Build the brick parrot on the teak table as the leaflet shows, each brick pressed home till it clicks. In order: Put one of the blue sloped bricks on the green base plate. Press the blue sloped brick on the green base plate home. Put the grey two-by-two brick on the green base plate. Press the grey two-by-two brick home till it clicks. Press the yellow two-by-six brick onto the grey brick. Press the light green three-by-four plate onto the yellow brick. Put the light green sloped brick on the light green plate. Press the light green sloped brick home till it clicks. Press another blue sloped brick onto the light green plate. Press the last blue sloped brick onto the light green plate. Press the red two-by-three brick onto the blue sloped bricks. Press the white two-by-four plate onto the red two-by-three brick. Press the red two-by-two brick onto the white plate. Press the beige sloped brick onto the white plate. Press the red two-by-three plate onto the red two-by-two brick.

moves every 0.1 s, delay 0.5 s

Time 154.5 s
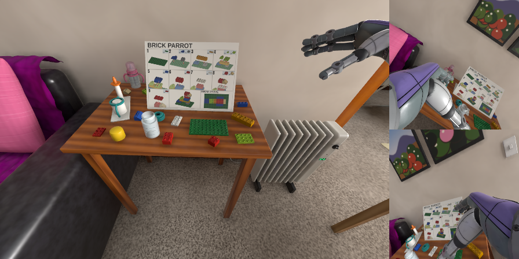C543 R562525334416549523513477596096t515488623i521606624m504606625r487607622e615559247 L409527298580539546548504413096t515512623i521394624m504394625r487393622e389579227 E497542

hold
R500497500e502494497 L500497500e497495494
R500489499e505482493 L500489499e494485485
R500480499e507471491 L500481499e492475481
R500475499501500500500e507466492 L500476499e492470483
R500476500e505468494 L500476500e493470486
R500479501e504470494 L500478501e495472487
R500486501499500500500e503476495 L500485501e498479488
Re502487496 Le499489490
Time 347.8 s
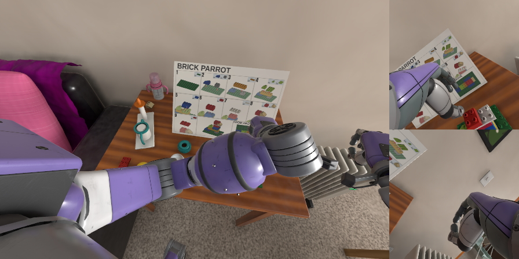C552 R618597305535582544530445578000t518538606i519556608m506543574r490540566e604569190 L547596310503599514479514403041t515482624i524425626m507425625r490460566e478593282 E527552

hold
L500489500t500505500i500495500m500495500e506499497
L498478501501500499500t500506500i500494500m500494500e511501488
L486474504504500493500e494505493
L471478509506501486500e469511502
L458484515508502483500e447514505
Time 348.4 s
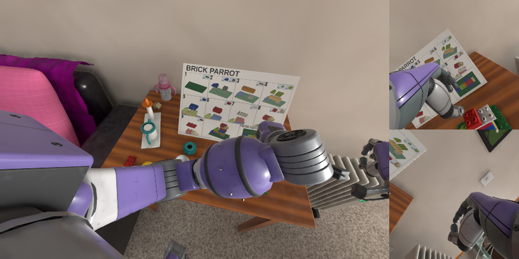C552 R621597301537582543532445577000t518538606i519556608m506543574r490540566e602569186 L550596308503599514476514404041t515482624i524425626m507425625r490460566e479593283 E529552

L451490519508502485500e435513503
L453493522502502495500e448504507
L455496525496501505500e467495514
L456497529492501512500e479490521
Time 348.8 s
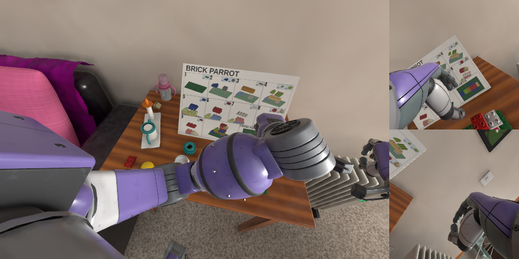C552 R621598301537582543532445577000t518538606i519556608m506543574r490540566e602569186 L546588310510598518477520405052t515487624i524419626m507419626r490460566e480594280 E529552

L456497530491501514500e485487524
L456498530493501512500e479488519
L457499530497500508500
L457500531501500504500
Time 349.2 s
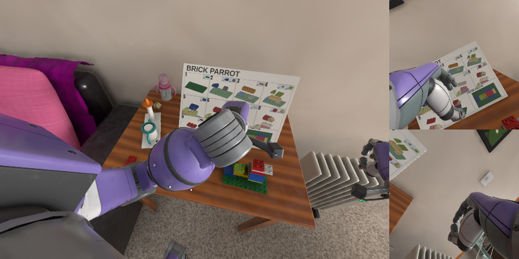C552 R621597301537582543532445577000t518538606i519556608m506543574r490540566e602569186 L527583318525594523477529407053t515487624i524419626m507419626r490460566e458599283 E529552

L457501531505501501500
L458502531511501499500
L459503530516500498500
L460504530519500498500
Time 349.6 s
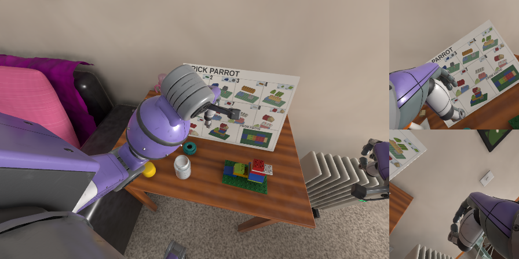C552 R621598301537582543532445577000t518538606i519556608m506543574r490540566e602569186 L507583331509599512472514405053t515487624i524419626m507419626r490460566e448594291 E529552

L460505532520500499500
L462507534519500501500
L463509535517500502500
L465510536511499504500
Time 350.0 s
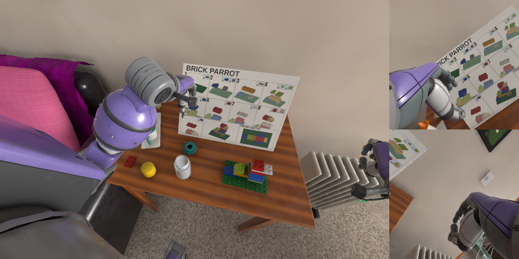C552 R621598301537582543532445577000t518538606i519556608m506543574r490540566e602569186 L489583344508597523471524407053t515487624i524419626m507419626r490460566e430592288 E529552

L466511538503499506500
L468513542493500506500
L470514543485500505500
L473515543482500504500
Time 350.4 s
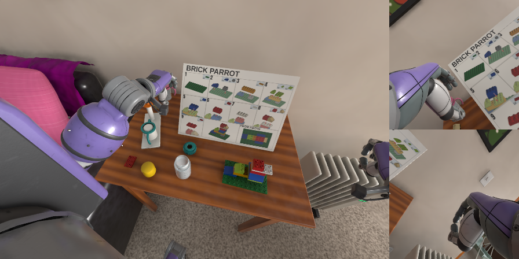C552 R621598301537582543532445577000t518538606i519556608m506543574r490540566e602569186 L472585360508587548470548418053t515487624i524419626m507419626r490460566e412590274 E529552

L477517540481500502500
L481518536481501501500
L485518530481501500500
L491516523481501499500
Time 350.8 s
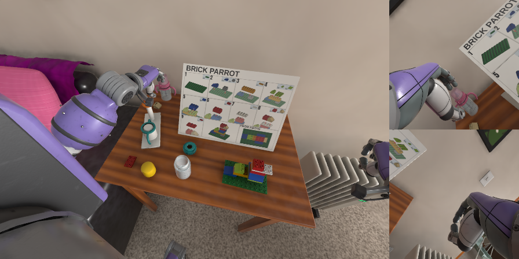C552 R621598301537582543532445577000t518538606i519556608m506543574r490540566e602569186 L457590377501588547467545417053t515487624i524419626m507419626r490460566e405584276 E529552

L495515517482501499500
L499521509489501500500
L500529502
L500531499
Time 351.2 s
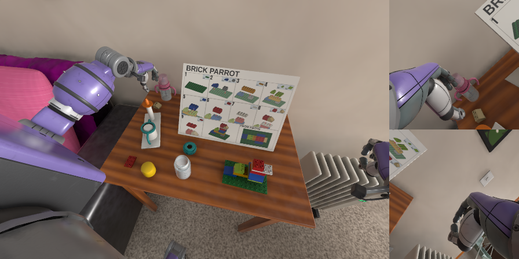C552 R621598301537582543532445577000t518538606i519556608m506543574r490540566e602569186 L448598392499598521465519408053t515487624i524419626m507419626r490460566e405571293 E529552

L500528500
L500524500
L500520500
L500516500
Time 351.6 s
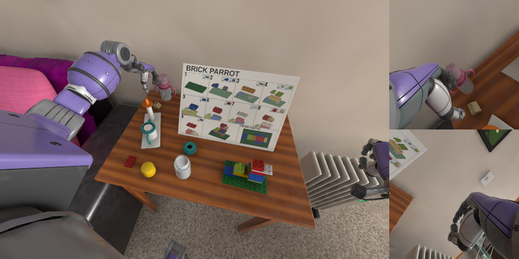C552 R621598301537582543532445577000t518538606i519556608m506543574r490540566e602569186 L446607397500600500464500407053t515487624i524419626m507419626r490460566e414567305 E529552

L500513500
L500507500
hold
hold
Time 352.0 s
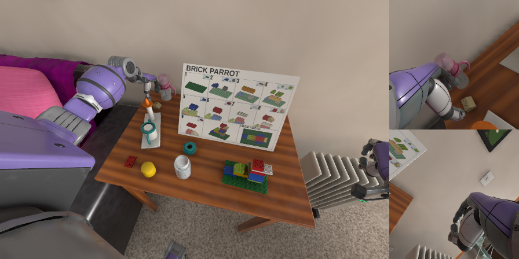C552 R621598301537582543532445577000t518538606i519556608m506543574r490540566e602569186 L446618397500600500464500407053t515487624i524419626m507419626r490460566e417570304 E529552

L500511499
L500521499500499500500
L500524499
L500519500
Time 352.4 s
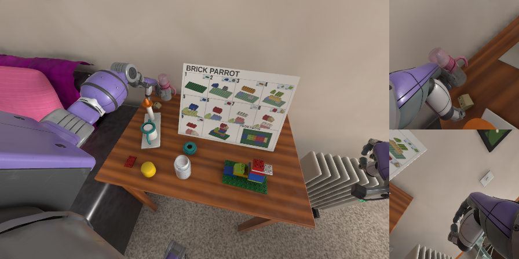C552 R621598301537582543532445577000t518538606i519556608m506543574r490540566e602569186 L446622397500600500464500407053t515487624i524419626m507419626r490460566e418572303 E529552

L500515500
L500510500
L500505500
hold
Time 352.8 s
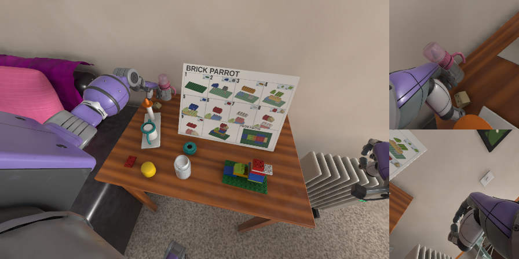C552 R621598301537582543532445577000t518538606i519556608m506543574r490540566e602569186 L446628397500600500464500407053t515487624i524419626m507419626r490460566e419574303 E529552

hold
hold
Lt500493500i500505500m500505500
hold
